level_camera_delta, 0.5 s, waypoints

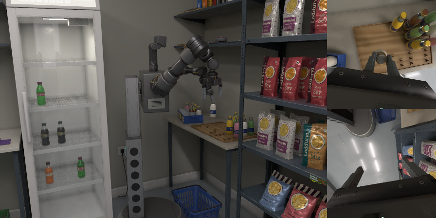R 311 296 1873, -1 100 0, 91 1 42, 110. L 436 445 2552, 38 92 1, 3 0 -100, 29. Base. Camera 1499, 0 20 98, 100 2 0

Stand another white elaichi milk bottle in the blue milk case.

R500500499 L371460663500471500490 B500500500
